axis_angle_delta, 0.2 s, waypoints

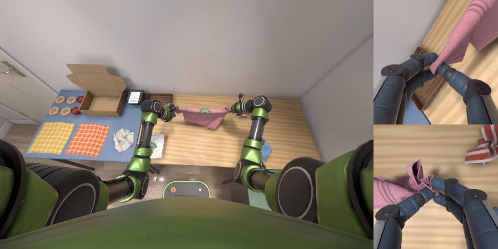R 596 -302 222, 43 0 -90, -1 -100 -1, 0, tips 0 -9 145, 12 2 147, -12 2 146. L 593 89 249, 73 -23 -64, -67 -43 -61, 0, tips 0 6 146, 12 -6 147, -12 -5 146. Base. Head 0 63. Camera 97 -1 1003, 45 0 -89, 0 -100 0

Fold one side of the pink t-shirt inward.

right position: 3.0 0.0 3.0; rotation: 0.07 -1.00 0.07 1.3; thumb: 0.0 2.9 -1.8; index: 0.0 -2.4 -1.4; middle: 0.0 -2.2 -1.3
left position: 3.0 0.0 3.0; rotation: -0.01 0.66 -0.75 0.5; thumb: 0.0 -3.0 -2.0; index: 0.0 2.4 -1.4; middle: 0.0 2.3 -1.3
base: 0.0 0.0 0.0
head: 0.4 0.0
